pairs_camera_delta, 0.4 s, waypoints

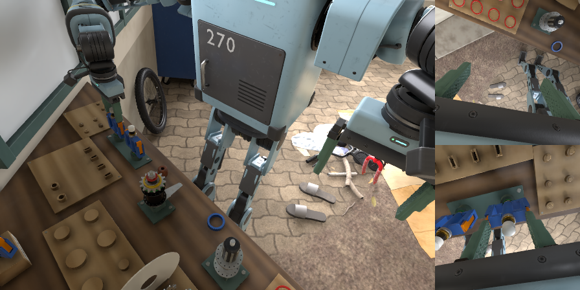R -321 -99 776, -8 72 69, -68 -55 48, 55. L 208 60 366, -8 72 69, -78 -48 40, 110. Base. Camera 1427, 8 -72 -69

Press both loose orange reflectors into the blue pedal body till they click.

R: position x=+29 y=-51 z=-57 rotation rx=-0.4 ry=+0.0 rz=+0.0 grip=+35 | L: position x=+1 y=-2 z=-1 rotation rx=-0.2 ry=-0.1 rz=+0.1 | base forward=+0 left=+0 turn_left=+0.0
